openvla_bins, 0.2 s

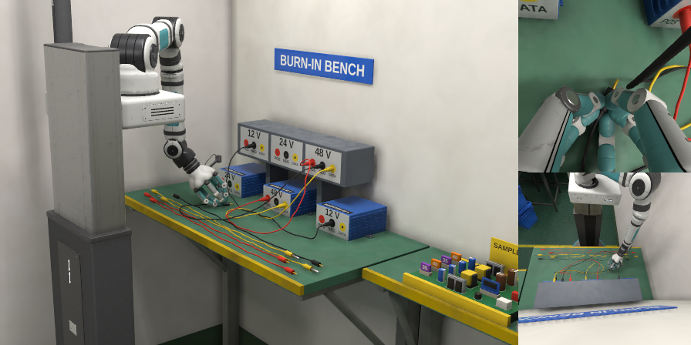R -134 101 2502, 63 75 18, -27 43 -86, 10, tips 0 -12 146, 11 -4 146, 7 10 146, -6 13 146, -12 -6 146. Base. Camera 752, 1 -97 -25

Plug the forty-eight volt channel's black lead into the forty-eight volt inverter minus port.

128 123 127 128 128 128 0 128 129 128 127 128 128 128 128 128 129 127 128 128 128 128 128 128 128
